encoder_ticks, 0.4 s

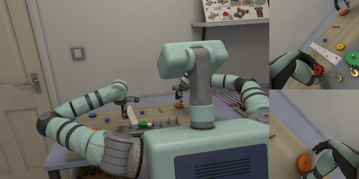R joints 105 54 -81 77 -133 76 -143, 716 -173 885, -1 0 -100, 100 -8 -1, 65, tips 13 0 104, 20 78 105, 6 78 105. L joints 82 76 -43 129 101 -106 100, 512 194 936, 0 0 -100, -100 8 0, 23, tips 13 -21 104, 20 -58 105, 5 -56 105. Torso joints 125. Base. Camera -299 228 1382, 93 -11 -36, -14 -99 -6
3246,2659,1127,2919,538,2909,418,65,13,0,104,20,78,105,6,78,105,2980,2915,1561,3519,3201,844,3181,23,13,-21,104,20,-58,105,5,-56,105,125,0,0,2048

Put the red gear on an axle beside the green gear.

3232,2655,1125,2911,531,2889,421,65,13,1,104,20,78,105,5,79,105,3173,2860,1390,3557,3321,650,3588,8,14,-32,102,19,-50,103,5,-52,104,125,0,0,2048
